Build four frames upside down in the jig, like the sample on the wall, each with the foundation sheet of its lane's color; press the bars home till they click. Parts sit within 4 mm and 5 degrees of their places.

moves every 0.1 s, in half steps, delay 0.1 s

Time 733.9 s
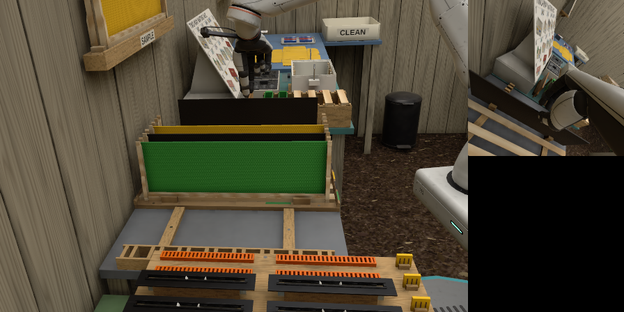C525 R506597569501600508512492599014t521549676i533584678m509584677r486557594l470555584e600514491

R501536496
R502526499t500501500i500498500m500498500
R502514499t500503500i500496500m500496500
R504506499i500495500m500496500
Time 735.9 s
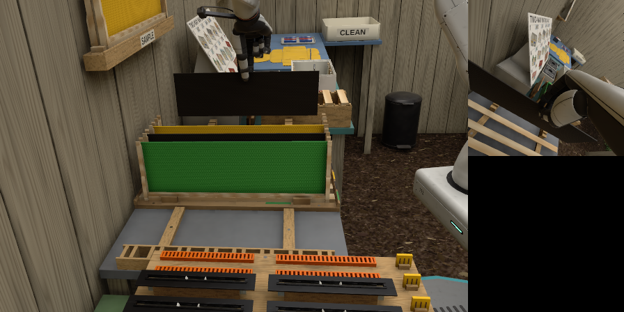C525 R505582563502600509512491599000t521556676i534575677m508575678r486558583l470558574e602513489

R491436409
R490438405i497491497r500502498l500501499
R490438405
R488442401
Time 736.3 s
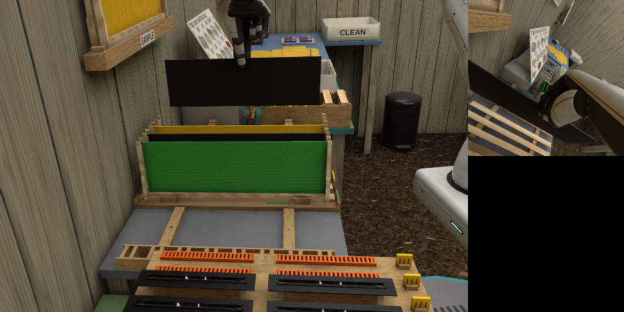C525 R503568544502600509512491599000t521556676i533575678m508575678r486560580l469559573e603511483

R488452401498500499500
R487466404497500497500
R485482413496500495500
R488498430498500494500
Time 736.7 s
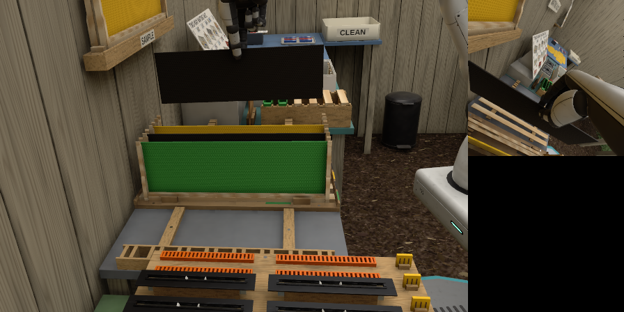C525 R500558524503600509512491599000t521556676i533575678m508575678r486560580l469560572e602511477

R493508454
R498516478498500499500
R502518491
R503512497
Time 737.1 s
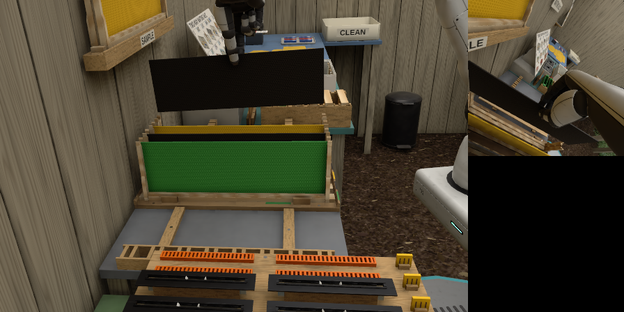C525 R498561516505600508512491599000t521556676i533575678m508575678r486560580l469560572e598513474

hold
hold
hold
hold
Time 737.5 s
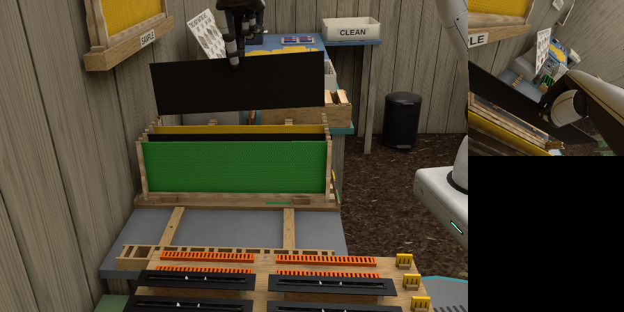C525 R498562515506600508512492599000t521556676i533575678m508575678r486560580l469560572e599513474

hold
R501498502
hold
R502498501
hold
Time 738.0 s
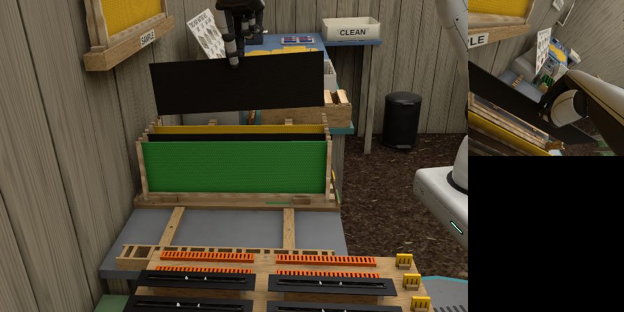C525 R498562515506600508512492599000t521556676i533575678m508575678r486560580l469560572e598513474

hold
R503506503
R504514505498502501500
R504518505
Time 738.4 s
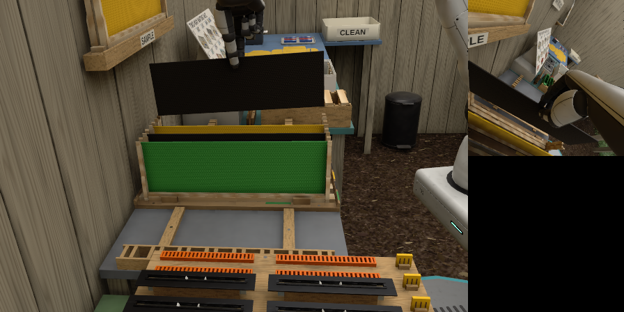C525 R498563516506600508512492599000t521556676i533575678m508575678r486560580l469560572e599513474

R503516503
R502514501501500502500
R500512500
R498510501
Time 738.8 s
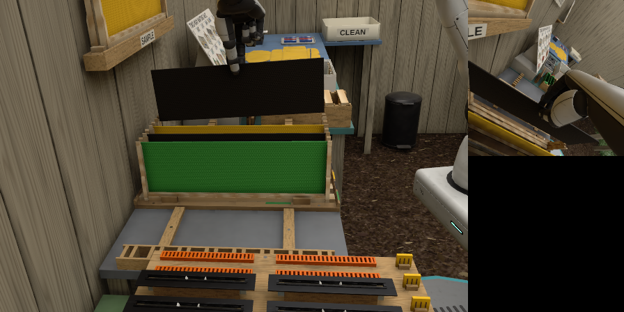C525 R498567516505600507513492599000t521556676i533575678m508575678r486560580l469560572e599513474

R496506501
R500506500
R506508498501500504500
R508510500
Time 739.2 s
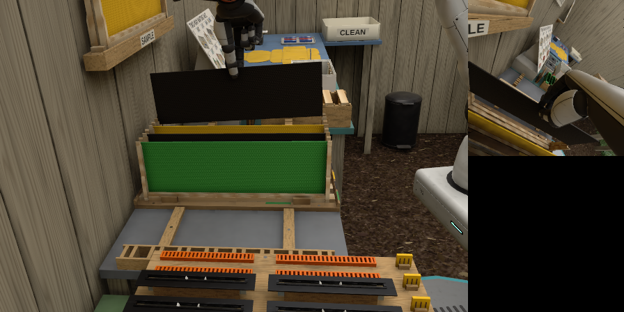C525 R498569516505600507513492599000t521556676i533575678m508575678r486560580l469560572e600512474

R508508500499500504500
R506504500499500504500
hold
hold
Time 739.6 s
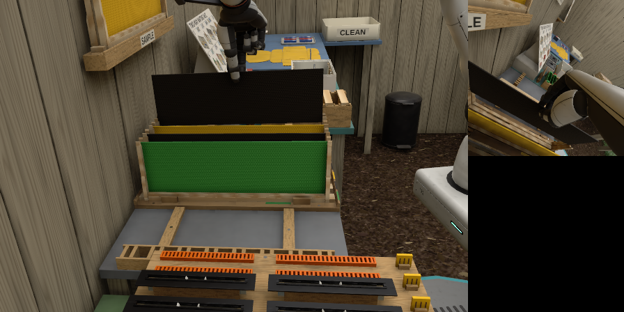C525 R498571516502600507513493599000t521556676i533575678m508575678r486560580l469560572e602511474

hold
R502526501
R502554501t501517494i498490496m500493497r499501499
R502574499
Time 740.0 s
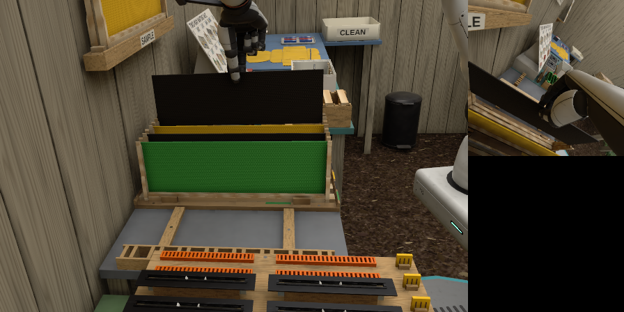C525 R499573516502600507513493599000t521556676i533575678m508575678r486560580l469560572e602511474

R504576499
R504578499
R504574501
R504558499
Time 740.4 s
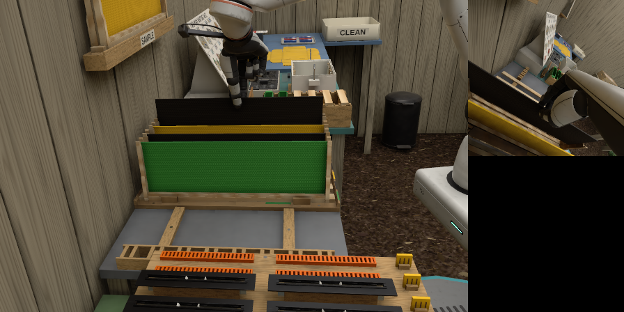C525 R499590516502600507513492599000t521556676i533574678m509575678r485561579l469560572e601512474

R504542501
R502526499
R502520499
R502510499
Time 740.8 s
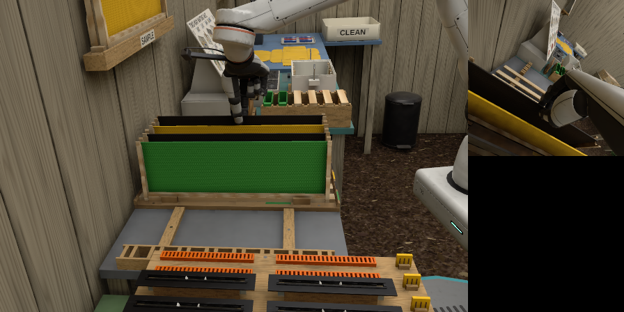C525 R499601516502600507513492599000t521556676i533574678m509575678r485561579l469560572e599513474

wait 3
Rt501509497i499495498m500497498
Rt499500500i500499500m500499500
Rt500499500i500501500m500501500
Rt500499500i500502500m500502500
Rt500498500i500502500m500502500
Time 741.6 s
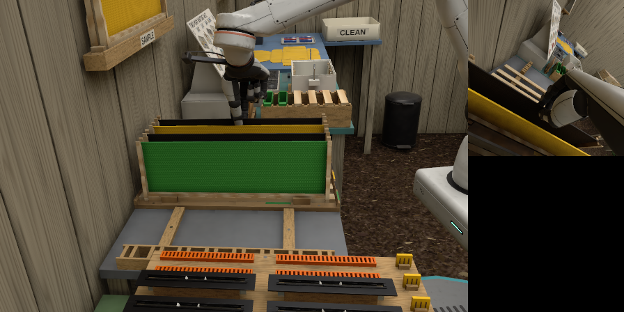C525 R499602516502600507513493599001t521554676i534575678m509576678r485561579l469560572e599513474

Rt500498500i500503500m500503500
Rt500495500i500507500m500507500r500498505l501497503
Rt501496500l500498504
Rt501498500r500498510l501498507
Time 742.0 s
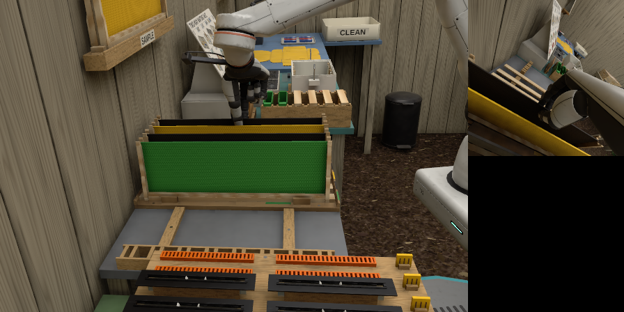C525 R499602516502600507513493599008t520551676i534580678m509580678r486560580l469559573e599513474

Rl501499505
R502482501r500500505
R502456501r500500503l500500502
R504442522t500495500i500506500m500505500r500500503l500500502
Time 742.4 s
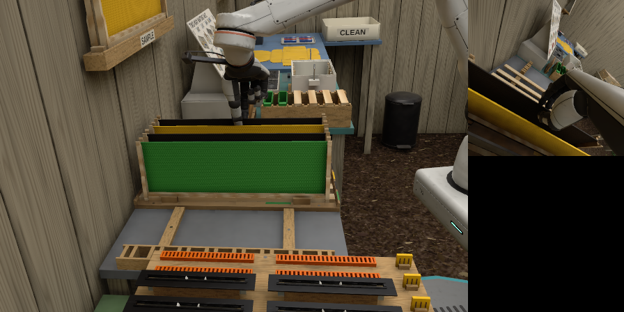C525 R499600516502600507513493599014t521549676i534584678m509584678r486558590l469556580e600512474

R508450558498500501500t500494500m500506500l500500502
R513470588494498500500i500505500r500499502l501500502
R515484602492498500500l501500502
R515500604494500502500
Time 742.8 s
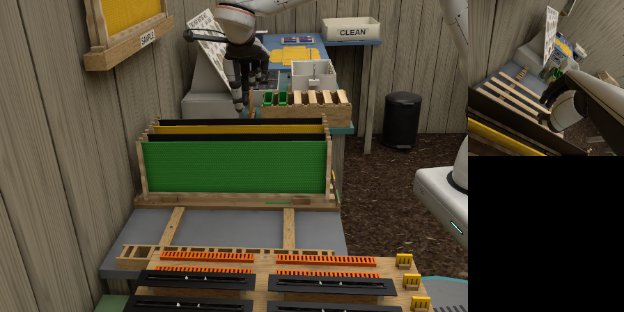C525 R501592526502600505513495599025t521543676i534589678m509590678r486557593l469556583e602511478

R515514602496500501500l500499501
R513536590496500501500
R512562570
R509584554
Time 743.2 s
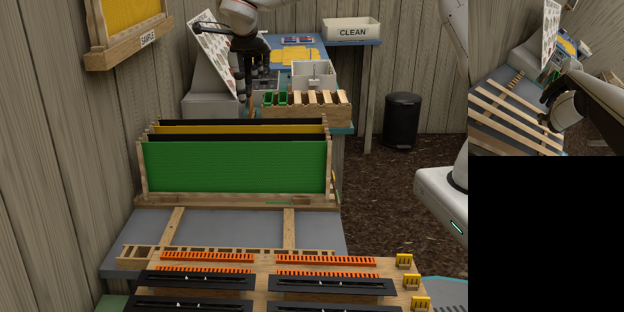C525 R503595547502600500512500599026t521543676i534590678m509590678r486557594l469555584e601512485

R508592541
R507596538
R506594536
R507580531
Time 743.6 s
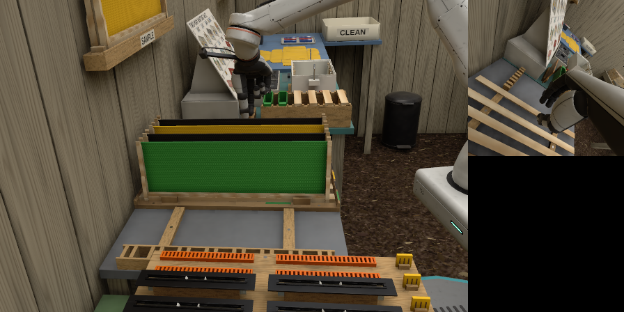C525 R505614558502600499512500599026t521543676i534590678m509590678r486557594l469555584e597516490

R507562523
R503538512
R501516504
hold
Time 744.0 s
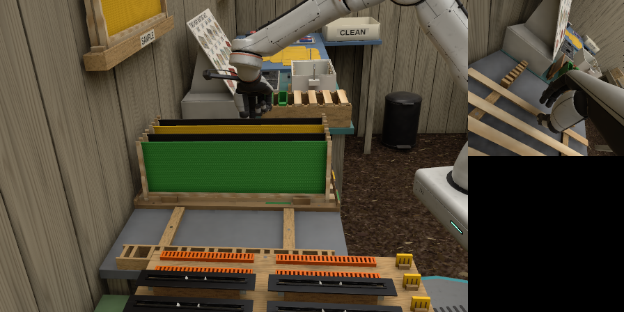C525 R506628563501600500512500599026t521543676i534590678m509590678r486557594l469555584e593520494

hold
hold
hold
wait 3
R503516497
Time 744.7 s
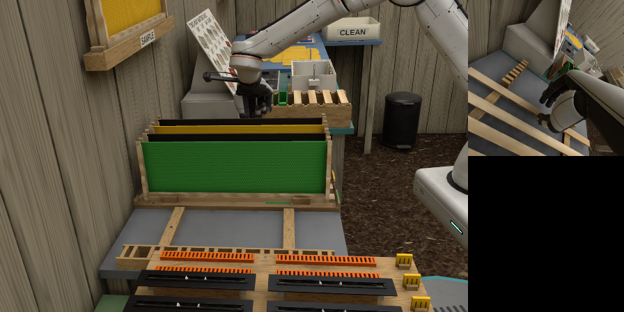C525 R506628563501600500512500599026t521543676i534590678m509590678r486557594l469555584e593520494

R503534495498498501500
R503538495
R502524499t500502500i500497500m500497500
R502514499t500504500i500495500m500495500
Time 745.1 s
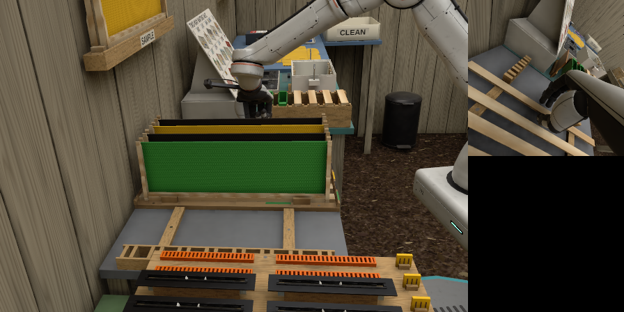C525 R506634563501600499511501599026t521543676i534590678m509590678r486557594l469555584e591521494

R502506499t500504500i500495500m500495500
Rt500504500i500495500m500495500
Rt500504500i500495500m500495500
Rt500502499i499498499m500499499l501500500
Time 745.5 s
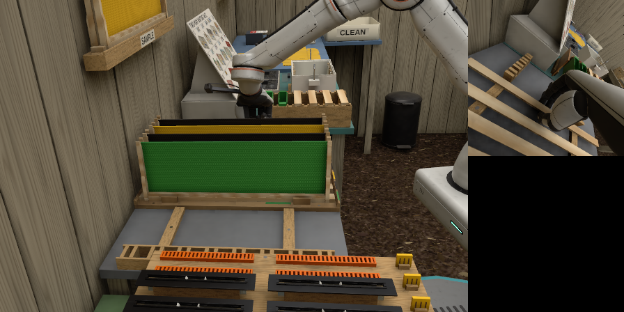C525 R506637563501600499512500599017t521546677i534585678m509585678r486557594l469555584e590522495

Rt501510497i499496498m499496498r500501497l501501498
Rt502517494i498494497m499494496r500500496l501501496
Rt502518494i499492497m499492496r500500496
Ri499491497r500500496l501501496
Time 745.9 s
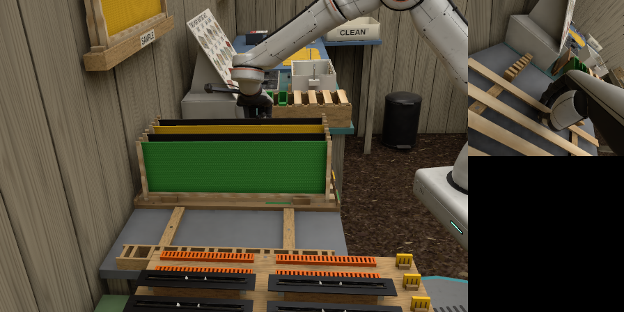C525 R506637563501600499512501599015t521548676i533584678m509584678r486557591l470556582e590522495

Rt501516495r500500496l501501497
R502492499r500501496l501501497
R501472498r500501496l500501497
R501446496
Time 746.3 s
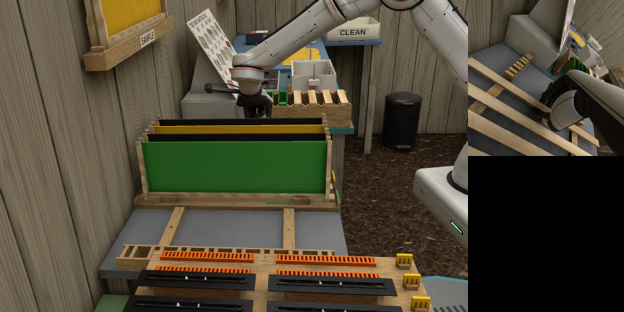C525 R506636563501600499512500599014t521549676i534584678m509584677r486557586l470557578e590522495

R499422482498500501500r500501496l500501497
R497410468
R496406455r499501497l500501497
R495408447
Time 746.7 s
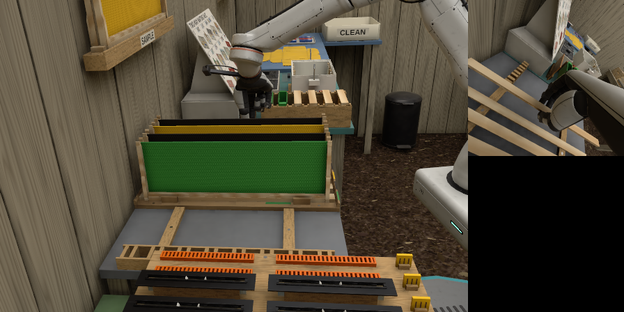C525 R505621559500600499512501599014t521549676i534584678m509584677r486558582l470559574e596517492

R494408443r499502498
R494412443
R495414437
R494422429
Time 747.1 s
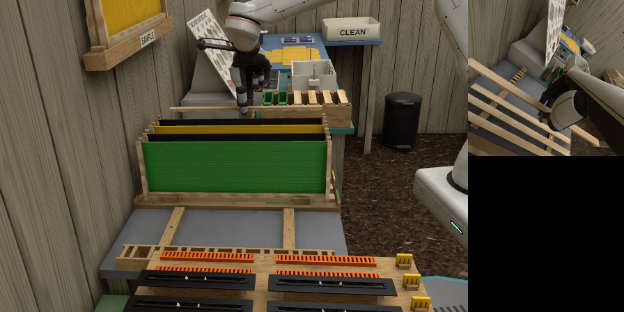C525 R503602548500600499512501599014t521549676i534584678m509584677r485560580l469560572e601513486

R492446415
R491470403
R489488397
R489498395
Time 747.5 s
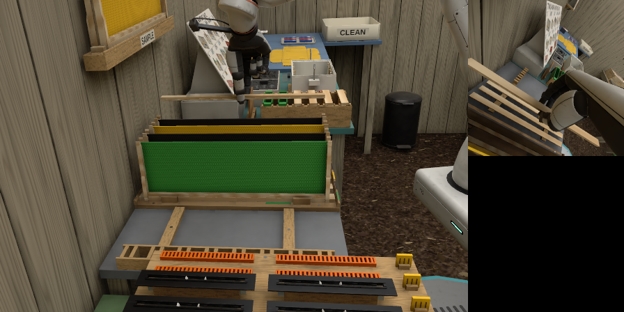C525 R501590531500600499512501599014t521549676i534584678m509584677r485560580l469560572e604510480

R488502393
R490502393
R491500395
R491500395
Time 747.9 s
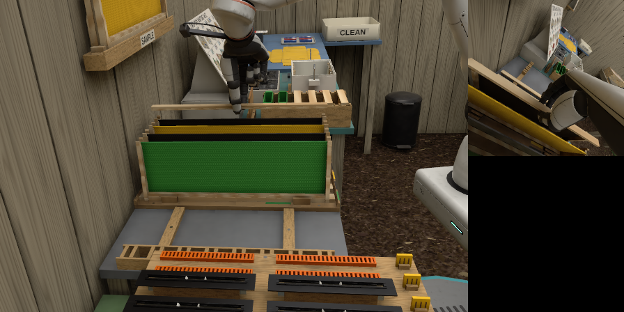C525 R498590508500600500512500599014t521549676i534584678m509584677r485560580l469560572e602511473

R489500397
R491502403
R493504417
R495508439
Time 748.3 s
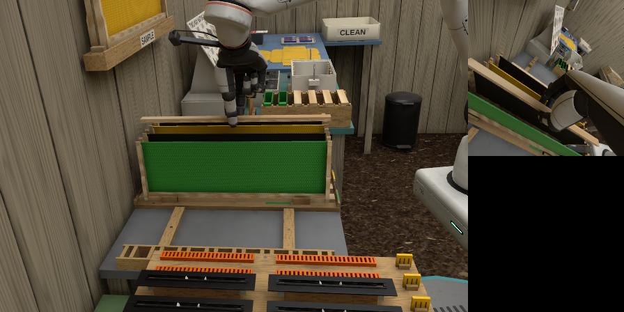C525 R496590486500600500512500599014t521549676i534584678m509584677r485560580l469560572e599513467

R496516466
R501520487
R501514498
R502504499
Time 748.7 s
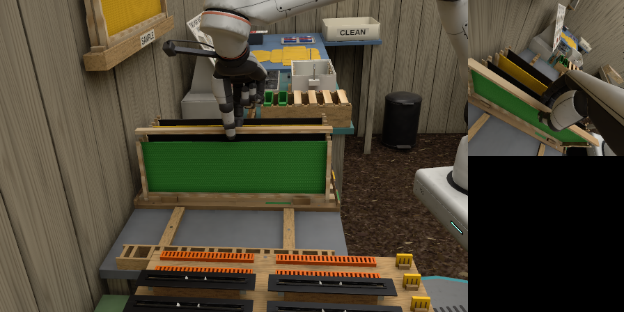C525 R495593477501600500512500599014t521549676i534584678m509584677r485560580l469560572e596515463

R502498501498498501500
hold
hold
hold
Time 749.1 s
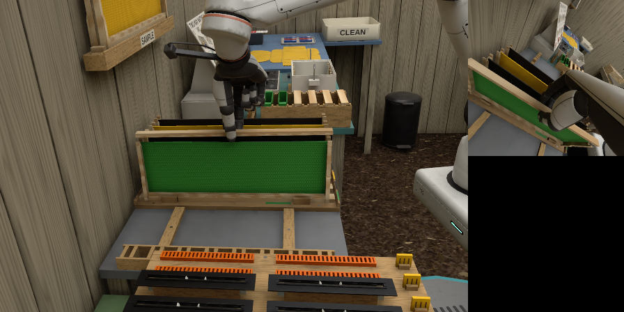C525 R495594477501600499511501599014t521549676i534584678m509584677r485560580l469560572e597514464

hold
hold
R501498504
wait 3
R500504500502502499500
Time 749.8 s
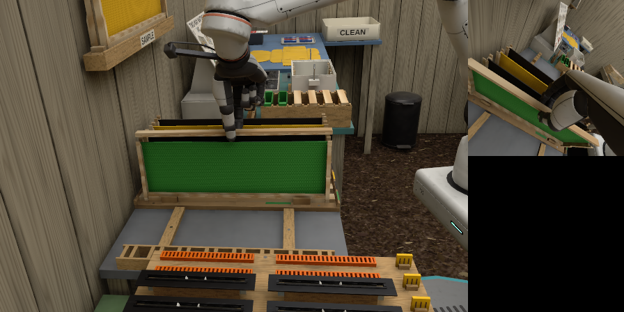C525 R495594477501600499511501599014t521549676i534584678m509584677r485560580l469560572e597515464

R500510500504502501500
R500514500
R502514501
R502514501500502500500
